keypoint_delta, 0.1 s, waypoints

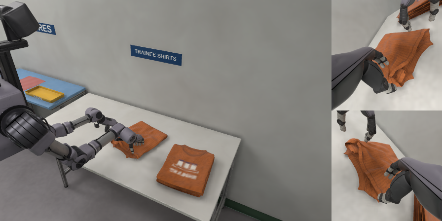R -183 1022 1165, 5 100 5, 17 -6 98, 55, tips 15 12 124, 24 82 125, 5 82 125, -14 82 122, -35 82 109. L -343 1021 1304, 5 100 5, -94 6 -34, 61, tips 15 -9 125, 24 -85 125, 5 -85 125, -14 -85 122, -36 -86 110. Base. Camera 1900, 1 53 85, 100 -2 0

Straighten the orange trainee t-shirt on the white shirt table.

R497517500502500505499499497t500500500i500499500m500500500r500499500l501499500 L500517498500501501501500500t500500500i500500500m500500500r500500500l500500500 B500500500
